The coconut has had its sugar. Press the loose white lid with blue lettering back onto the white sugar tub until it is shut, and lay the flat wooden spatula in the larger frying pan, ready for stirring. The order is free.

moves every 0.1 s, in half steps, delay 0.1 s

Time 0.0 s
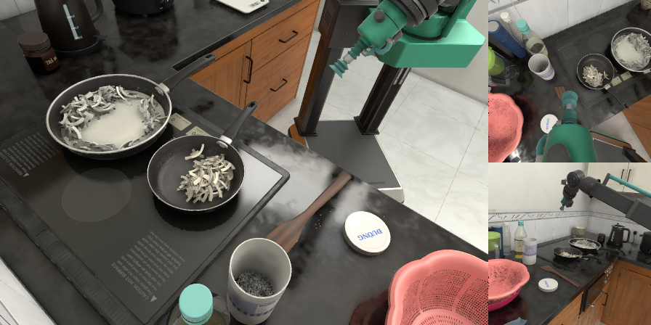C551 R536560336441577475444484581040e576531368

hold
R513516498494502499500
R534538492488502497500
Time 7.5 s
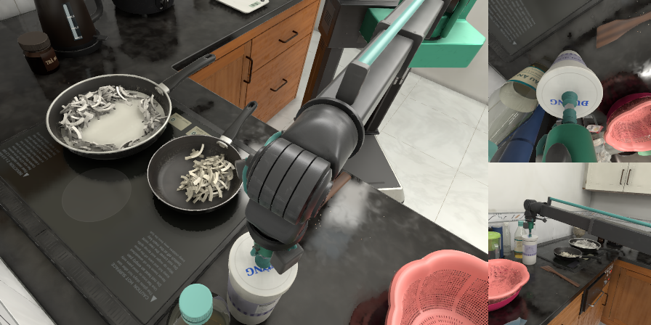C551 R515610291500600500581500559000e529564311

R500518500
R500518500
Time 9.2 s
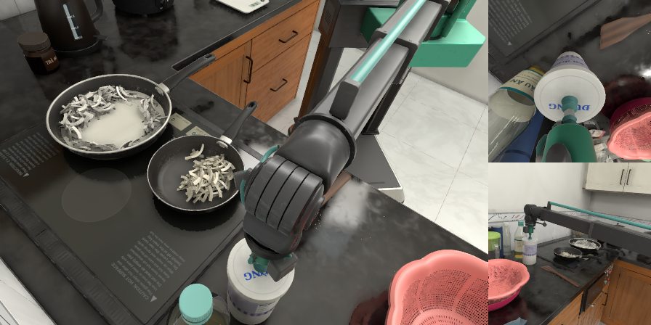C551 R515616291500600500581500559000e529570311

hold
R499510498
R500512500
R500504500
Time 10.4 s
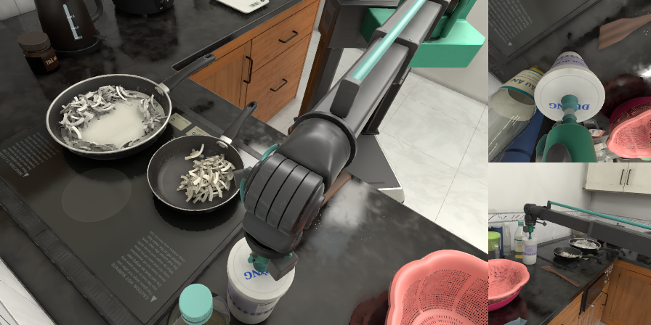C551 R515615291500600500581500559000e529569311

R500506500
hold
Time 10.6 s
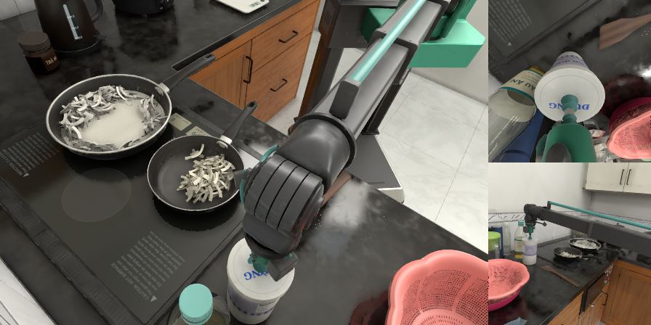C551 R515616291500600500581500559000e529569311

hold
hold
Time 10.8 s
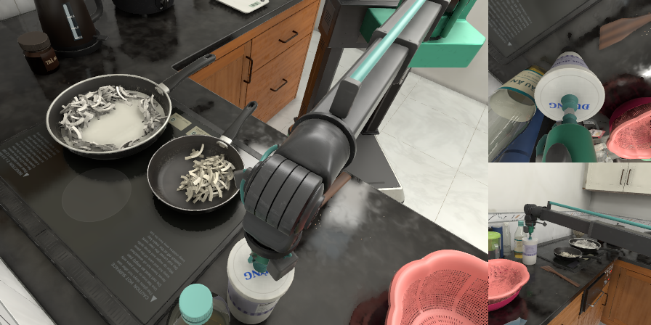C551 R515615291500600500581500559040e529569312

hold
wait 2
R500478500498500501500
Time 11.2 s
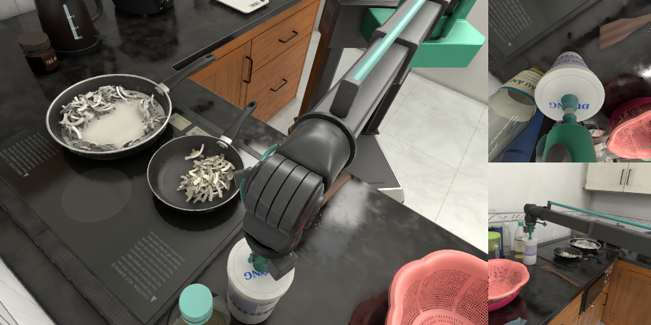C551 R515615291500600500581500559040e529569312

R500452500495500504500
R502436503484500512500
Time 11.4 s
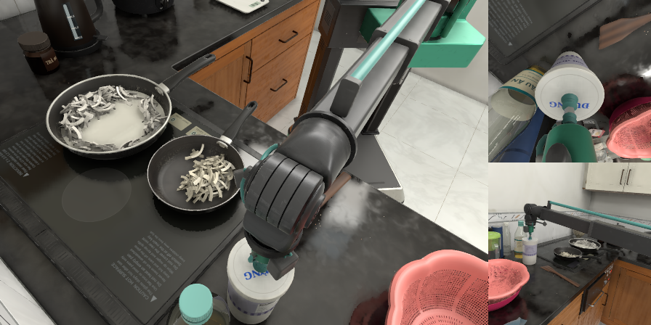C551 R515614291500600500581500559040e529568312

R507436510472498519500
R516450521464498525500
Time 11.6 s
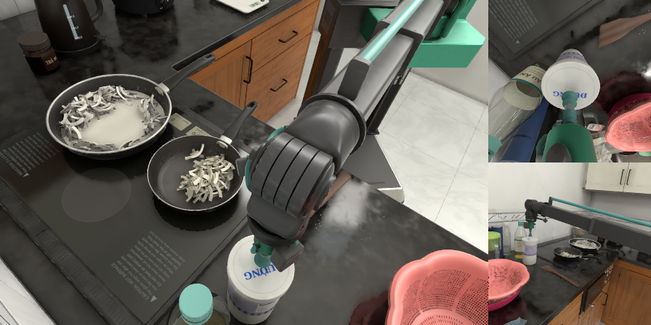C551 R515607291496600495581506558040e531562314

R521468531461498527500
R526482538459498529500
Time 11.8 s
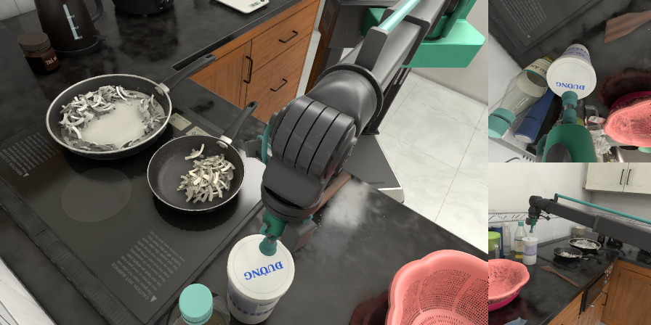C551 R517601293488598482579521557040e536558322

R526494538459498529500
R527502539459498532500
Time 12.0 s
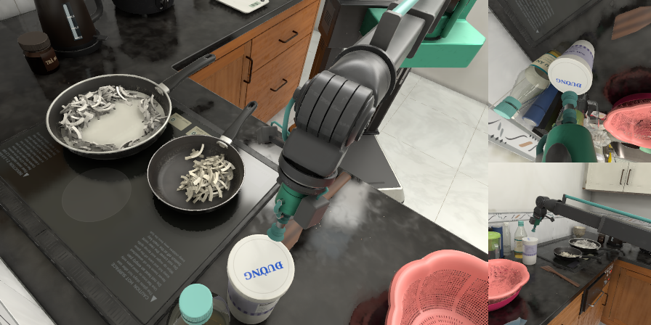C551 R519599297478592468576537554040e544558333

R529504541460498530500
R530506545460496530500
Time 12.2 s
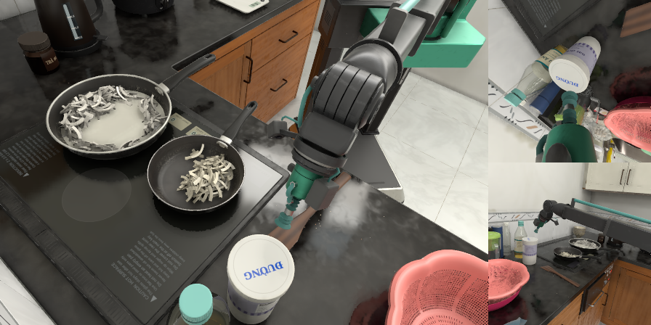C551 R522599301468583454570553547040e551563344

R534510552465496529500
R546522568475496524500
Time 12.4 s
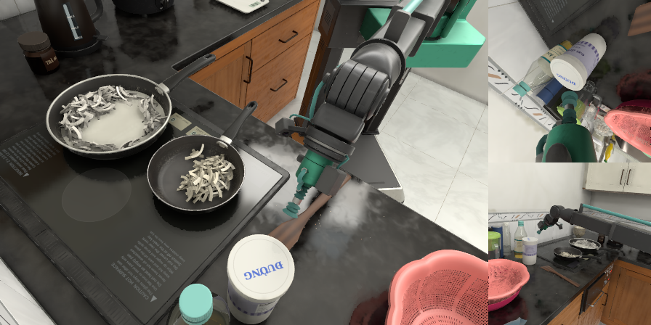C551 R525600306461572442563567539040e558568354

R553532576491496514500
R548540569513496498500
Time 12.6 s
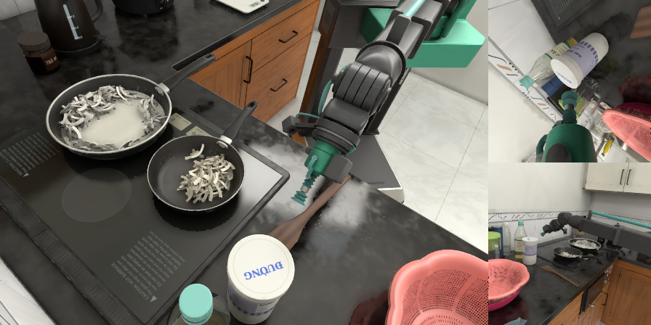C551 R530602313456561435556576533040e565574365

R536542553532496483500
R524544535542496476500
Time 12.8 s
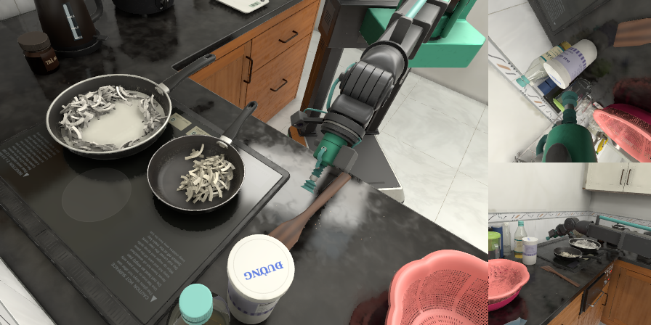C551 R535606321456563436555575536040e570577372

R517546525544496472500
R512546519544498472500
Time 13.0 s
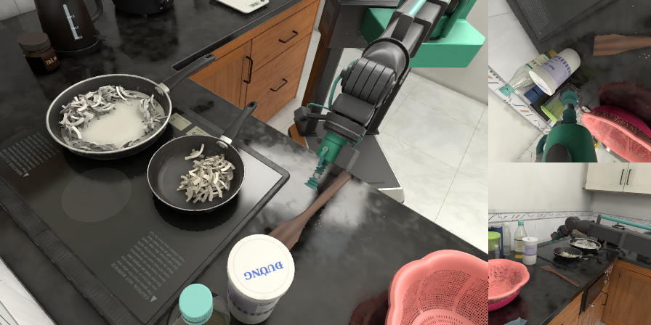C551 R538611325463575446560564547040e570576372

R508544514542498473500
R507548510542498473500
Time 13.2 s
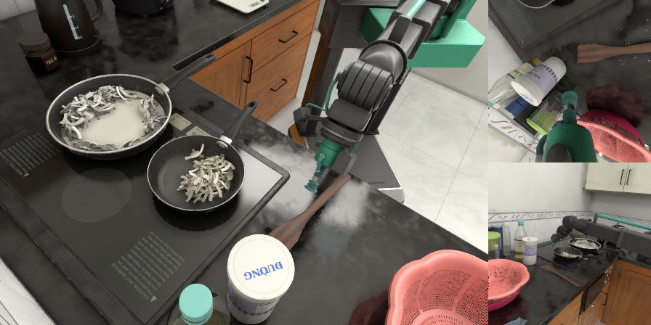C551 R539615327472586458566549557040e567576368

R506552508541498471500
R504556505539498473500
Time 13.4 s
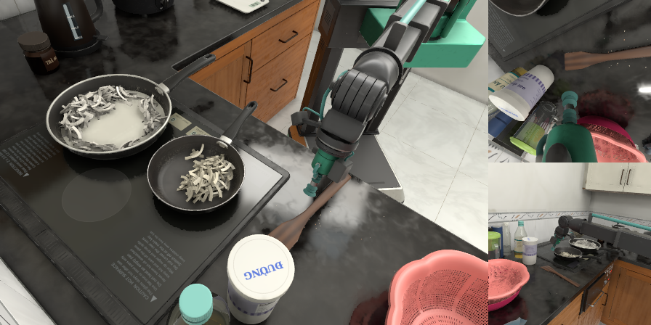C551 R540621328481594472569533564040e563577362

R502560503536498475500
R501562502527498482500
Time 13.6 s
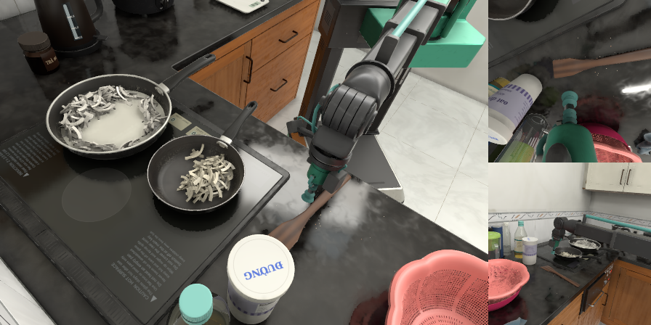C551 R541626329491599486571516568040e559580356

R500558500514498489500
R500534500506500495500
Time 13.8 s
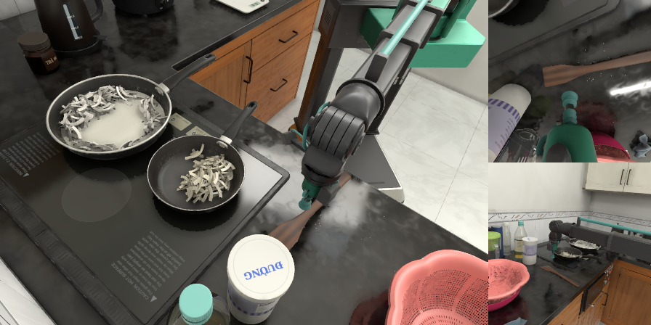C551 R541633329498600497572504570040e556585351

R500514500
hold
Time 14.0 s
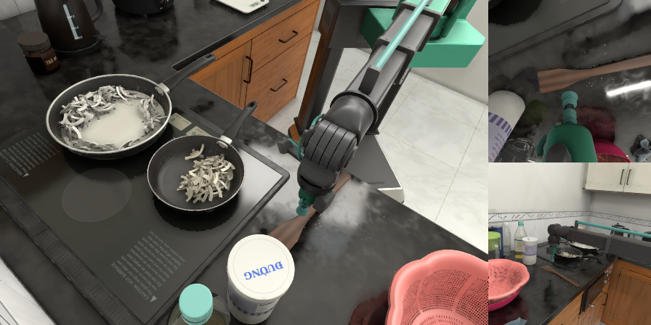C551 R541638329500600500571500570040e555589350

hold
R498524504
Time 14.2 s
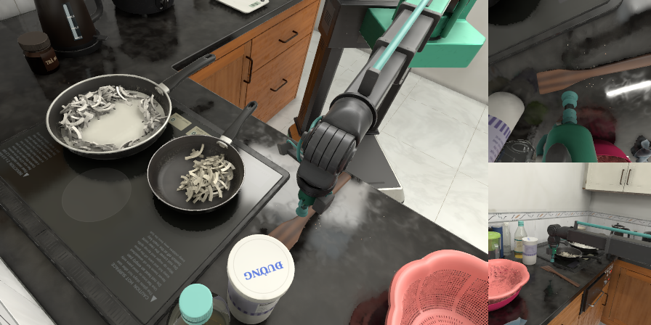C551 R541638329500600500572500570040e555589350

R499546508500500500460
R499554508
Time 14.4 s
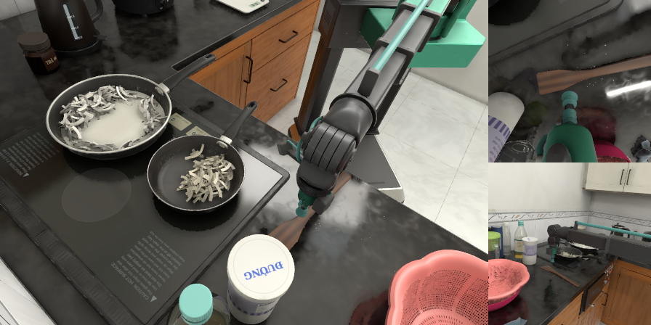C551 R541640329500600500572500570040e555591350

R498548504
R500540503
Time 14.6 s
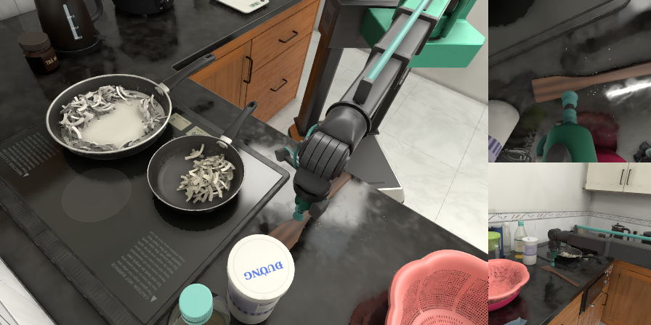C551 R540645330500600500572500570040e555596351

R500526500
R500514500
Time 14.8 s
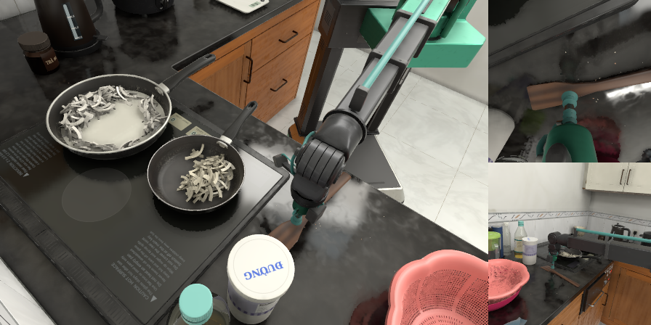C551 R540650331500600500572500570000e554600351

hold
hold
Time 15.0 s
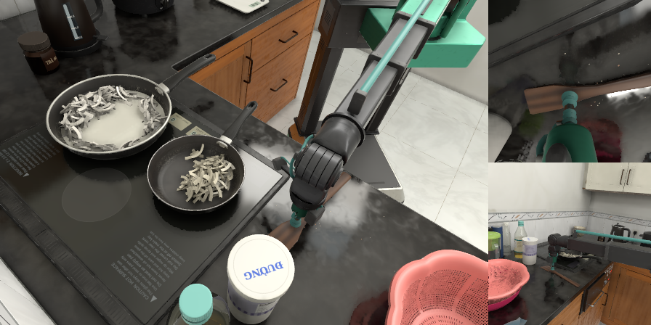C551 R540652331500600500572500570000e554602351

hold
R500502500
R500504500
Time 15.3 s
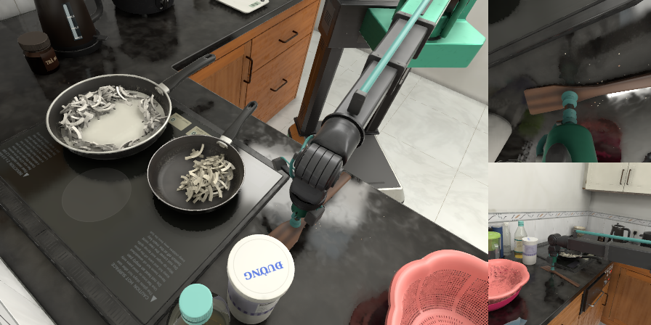C551 R540652331500600500572500570000e554602351

R500504500
hold
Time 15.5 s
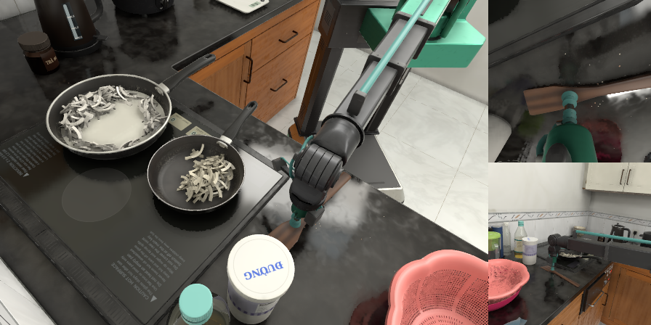C551 R540652331500600500572500570000e554602351

hold
hold
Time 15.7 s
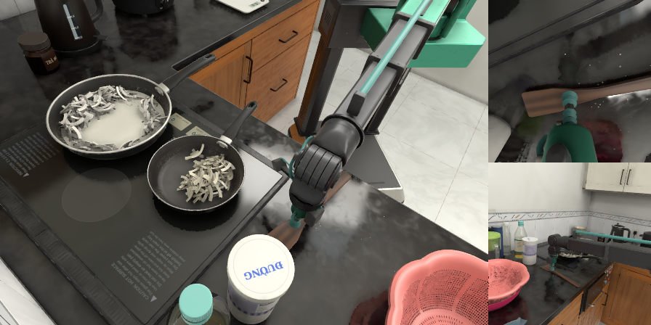C551 R540652331500600500572500570000e554602351

R500474500
R498446501
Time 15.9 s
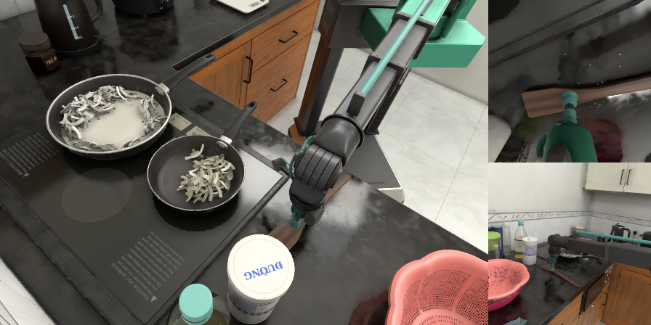C551 R540652331500600500572500570000e554602351

R494420505
R484406512500504500500
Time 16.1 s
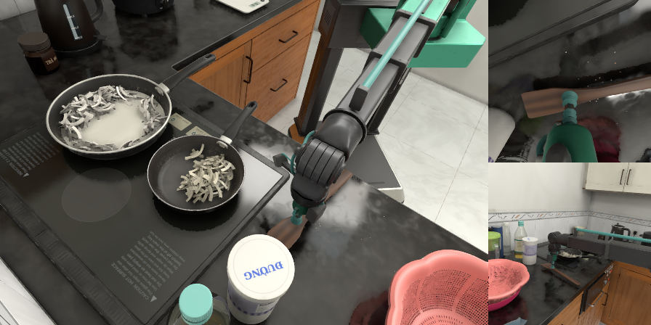C551 R540647331500600500572500570000e554598351

R465400524500510500500
R447404536500512500500
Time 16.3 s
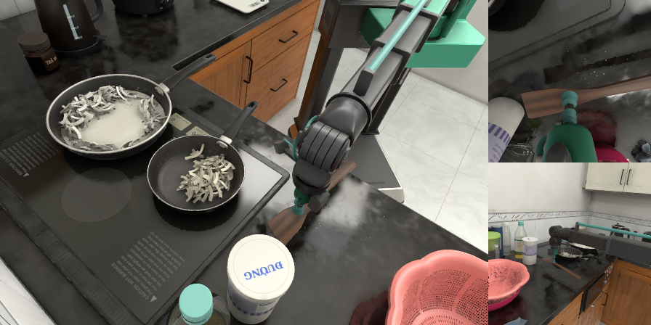C551 R539637332500600500572500569000e553589352

R428424547500514500500
R412446559500516500500
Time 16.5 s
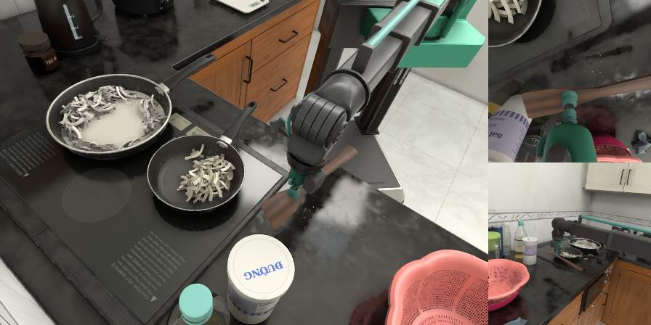C551 R533627335500600500575500566000e548580355

R403472564500516500500
R400486566500518500500
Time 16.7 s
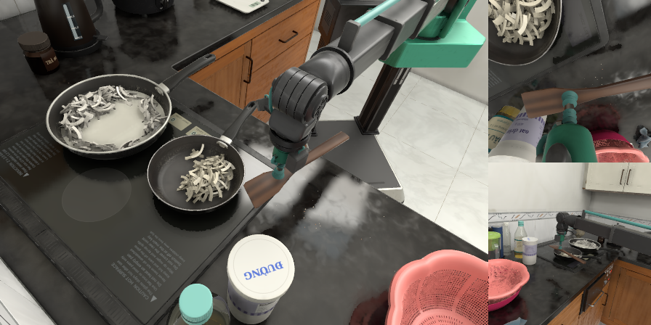C551 R524621341500600500579500561000e540574361

R396496569500520500500
R398500568501520502500
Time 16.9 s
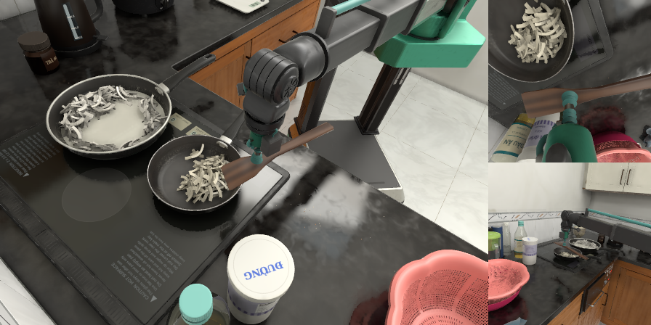C551 R516619347500600499582500558000e530573367

R398500568501520502500
R396500569502520499500
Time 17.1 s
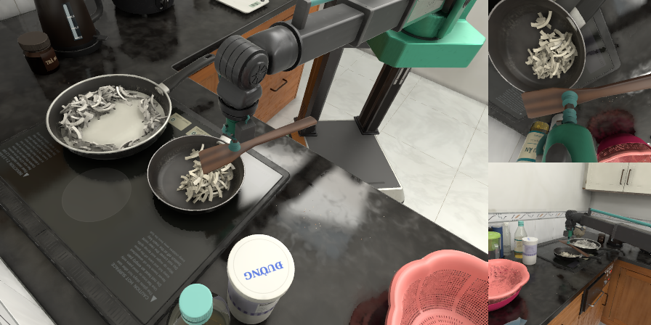C551 R502619356500600499587500550000e520573373

R396500569501520494500
R398500568501520492500
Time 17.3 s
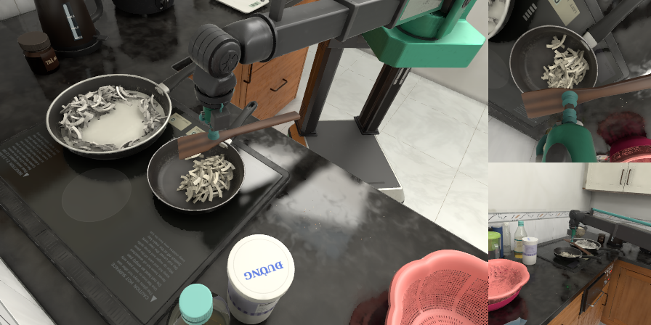C551 R491619363500600500590500543000e510573379

R396500569503520485500
R398500568505520481500
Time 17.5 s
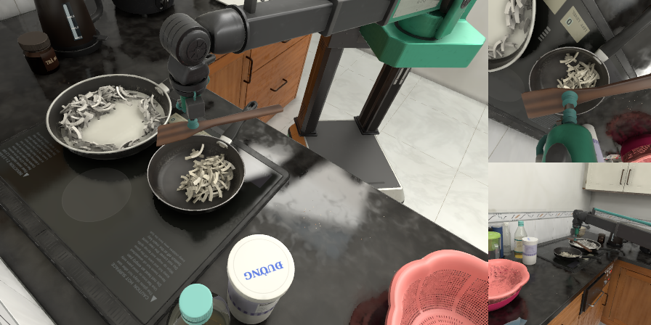C551 R480619370503600500593497536000e498573385

R396500569504520479500
R396500569504518479500
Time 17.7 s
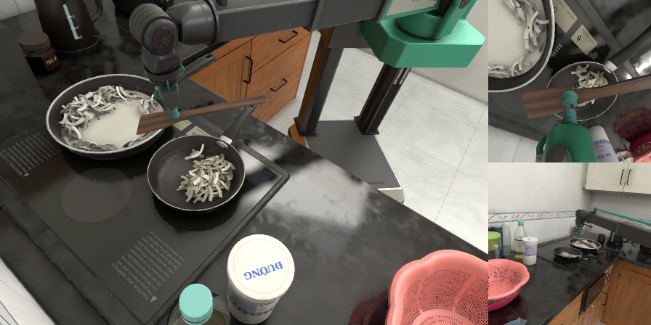C551 R469619377511599501595490529000e485573390

R398504568505516481500
R400512566506514485500
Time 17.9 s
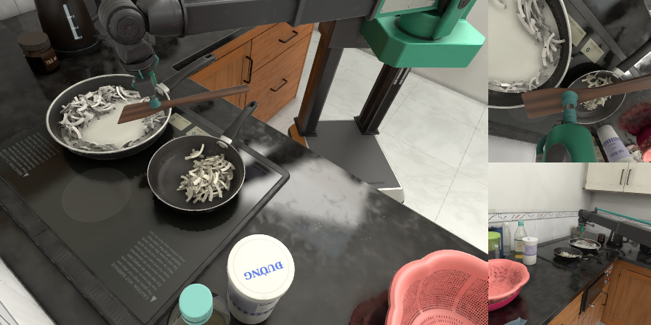C551 R458619385518598502596482522000e471573396

R407528563504514489500
R423544551502512493500
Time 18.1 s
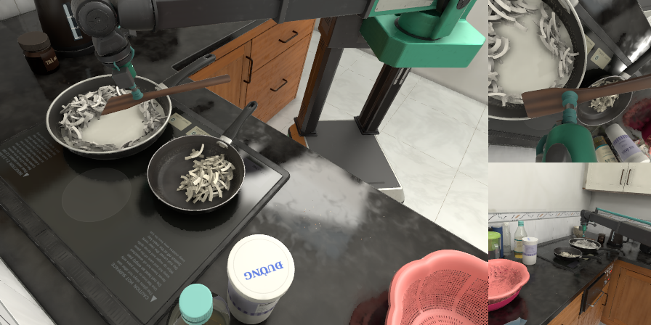C551 R447620392524597503596476516000e458575402

R450554533503508498500
R472554519503504500500
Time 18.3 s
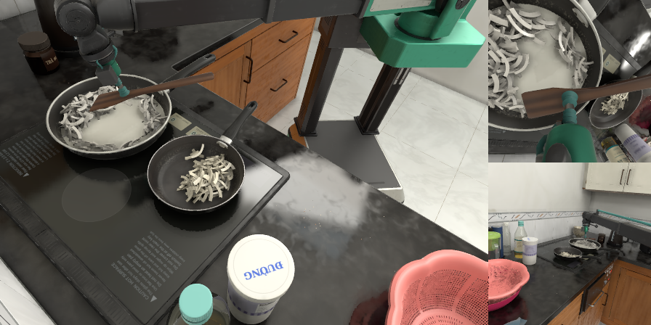C551 R438625397527596502595473512000e448579407

R490536507
R498512501
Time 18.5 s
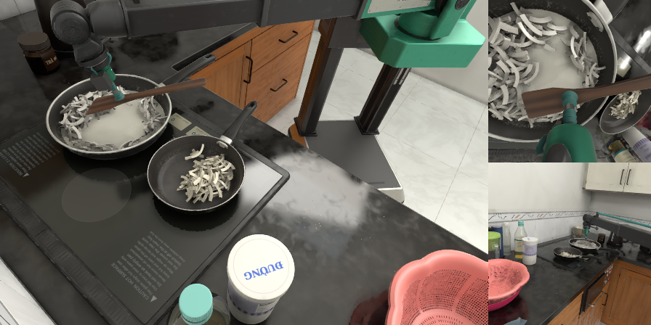C551 R435631400528596503596472510000e445585408

R502500499500500500500
hold
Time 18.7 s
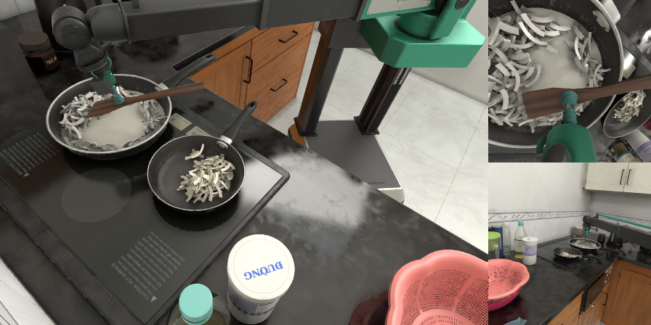C551 R435632400527596503596473510000e444586409

hold
hold
R500516500
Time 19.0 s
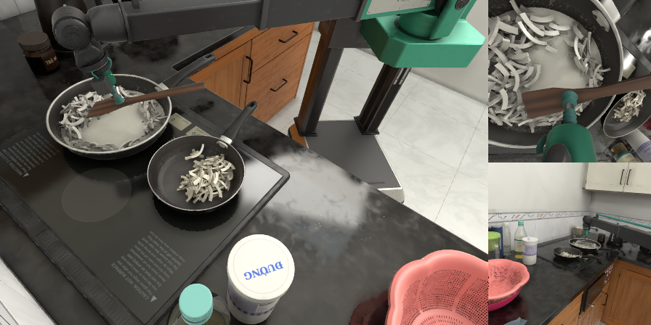C551 R435632400527596503596473510000e444586409

R500534503499502498500
R500544503
